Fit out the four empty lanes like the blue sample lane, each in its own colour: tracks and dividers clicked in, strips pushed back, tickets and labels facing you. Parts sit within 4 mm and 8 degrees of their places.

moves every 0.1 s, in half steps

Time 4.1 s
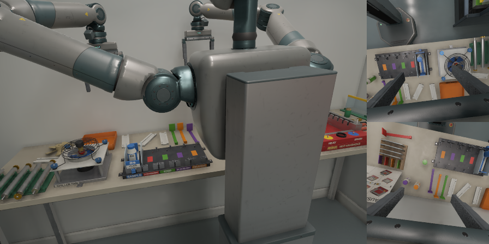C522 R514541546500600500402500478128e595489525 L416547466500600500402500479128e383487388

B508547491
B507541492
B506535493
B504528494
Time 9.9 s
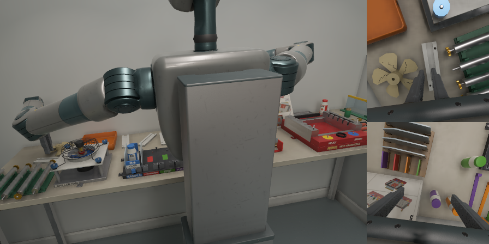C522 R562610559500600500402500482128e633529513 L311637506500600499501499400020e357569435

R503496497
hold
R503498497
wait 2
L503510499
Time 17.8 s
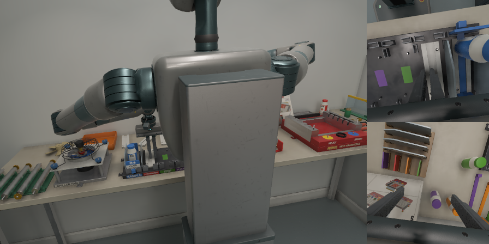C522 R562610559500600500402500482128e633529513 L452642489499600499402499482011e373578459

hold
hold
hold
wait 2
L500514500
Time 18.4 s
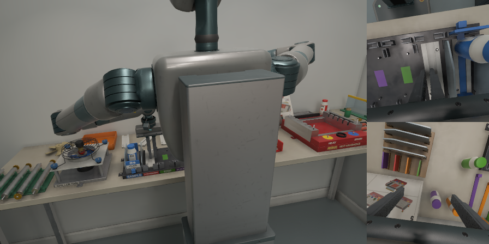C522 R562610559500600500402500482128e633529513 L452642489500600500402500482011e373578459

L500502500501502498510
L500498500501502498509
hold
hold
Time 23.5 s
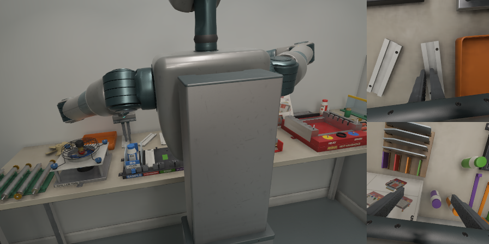C522 R562610559500600500402500482128e633529513 L405647550500600500403500475011e377568470

L504460495
L519424483
L538396465500502500500
L565384442
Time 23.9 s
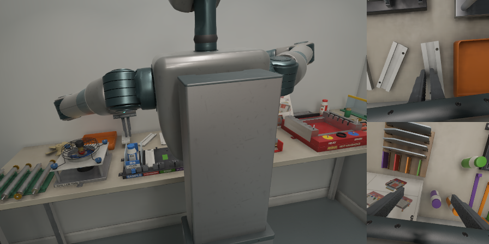C522 R562610559500600500402500482128e633529513 L408637548500600500403500475011e374564469

L584390423
L603414407498504499500
L612442397
L621468392498504499500
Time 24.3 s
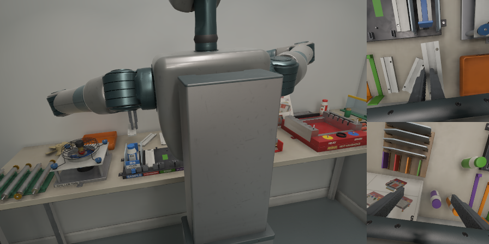C522 R562610559500600500402500482128e633529513 L424621533499600501403500477011e371559467

L623486391498504499500
L626496389499506497500
L624500389
L624502389496504499500
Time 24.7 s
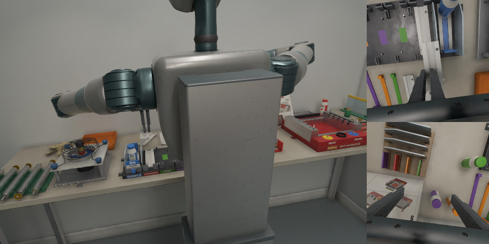C522 R562610559500600500402500482128e633529513 L445619515500600501402500480011e374562469

L623508391496504499500
L614526398e561530551
L599548410498504499500e558526546
L571574436e544536526
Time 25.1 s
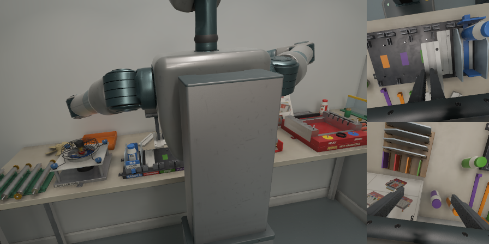C522 R562610559500600500402500482128e633529513 L465623497499600500402499482011e384567478

L544586458
L520578479
L505554491501500498500
L499528496
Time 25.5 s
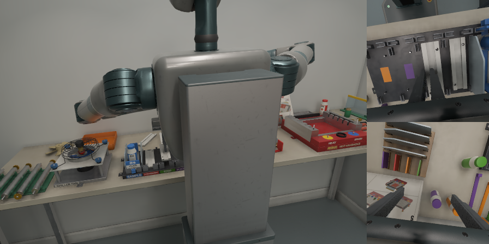C522 R562610559500600500402500482128e633529513 L471637492500600500402500482011e388575478

hold
hold
hold
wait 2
L498496499
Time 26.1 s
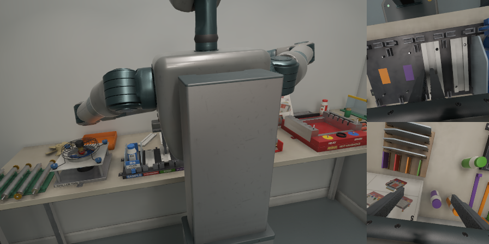C522 R562610559500600500402500482128e633529513 L471638492500600500402500482011e388576477

hold
hold
hold
L498502499
L496506499
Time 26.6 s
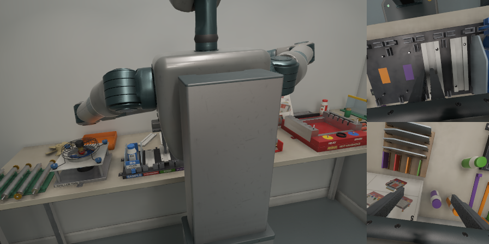C522 R562610559500600500402500482128e633529513 L471638492500600500402500482011e388575477

L497510497
L499512497
L499514497
L499516497
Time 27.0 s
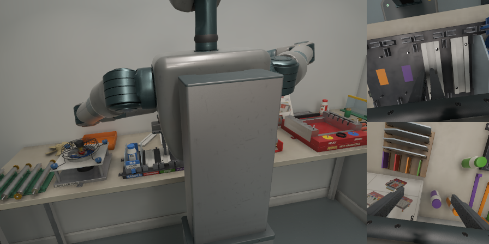C522 R562610559500600500402500482128e633529513 L471641492500600500402500482011e387577477

L499518497
L499522497
L499522497
L499530497
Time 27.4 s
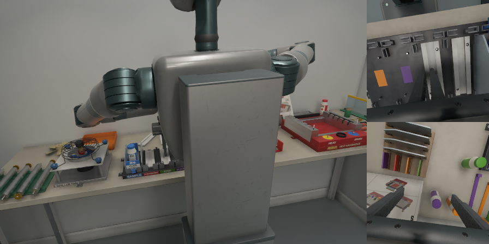C522 R563610559500600500402500482128e633529513 L471642492499600500402499482011e388578476

hold
hold
hold
L498514499
L498502499499500497510
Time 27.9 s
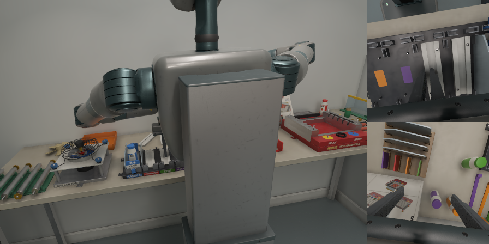C522 R562610559500600500402500482128e633529513 L471642492500600500402500482011e388578476

L498498499499500497509
L492498497500500500500
hold
L498496495
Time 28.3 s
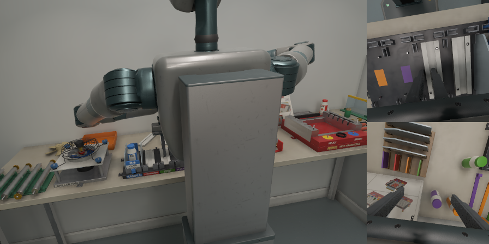C522 R562610559500600500402500482128e633529513 L470642492500600500402500482020e387578476

L501484496
L500470500
L495460509500502500500
L486460521500506500500
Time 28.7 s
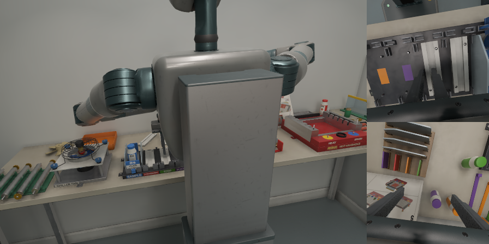C522 R562610559500600500402500482128e633529513 L470638493500600500402500483020e387575477

L470472549500514500500
L456488576500520500500
L442498600500526500500
L434504617500532500500
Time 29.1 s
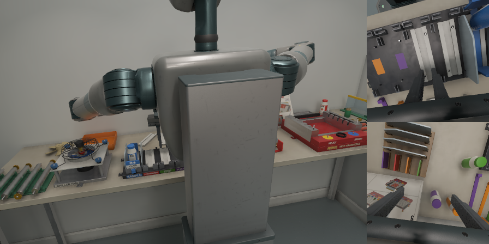C522 R562610559500600500402500482128e633529513 L464635504500600500400500493020e384569477

L427504625500534500500
L428504627502534501500
L428504627502534501500
L429504625502534501500
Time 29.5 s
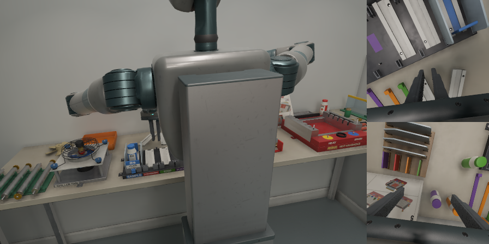C522 R562610559500600500402500482128e633529513 L451636527500600499401500514020e382564478

L433504619502532501500
L440502606504528501500
L454502577504522501500
L470500549504514501500
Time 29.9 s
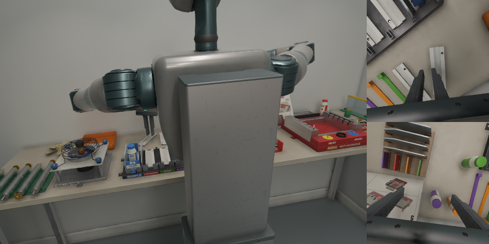C522 R562610559500600500402500482128e633529513 L440637546500600499405501531020e385561482

L486500523502508501500
L495498509
hold
hold
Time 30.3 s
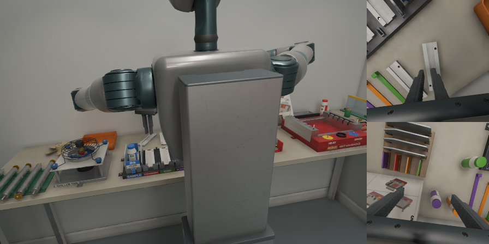C522 R562610559500600500402500482128e633529513 L439637549500600500406500534020e386560483

hold
hold
hold
L499500496
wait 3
L501510498
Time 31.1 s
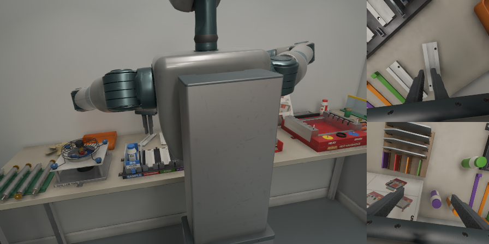C522 R562610559500600500402500482128e633529513 L439637549500600500406500534020e386561482

L501522498
L501536498
L500542500
L499540497
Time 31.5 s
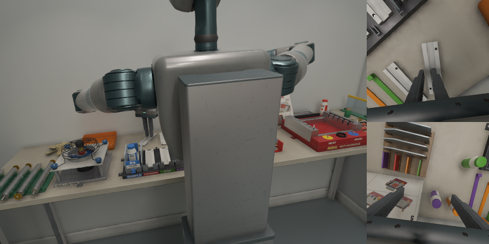C522 R562610559500600500402500482128e633529513 L439643549500600500406500534020e387563482

L501534498
hold
L501508498
hold
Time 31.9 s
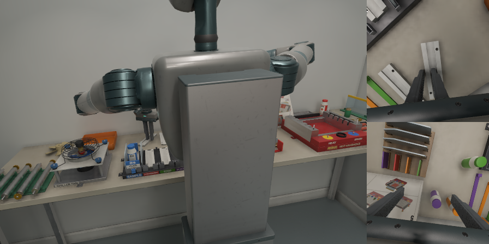C522 R562610559500600500402500482128e633529513 L439647549500600500406500534020e388566482

hold
L499498497502500501480
hold
hold
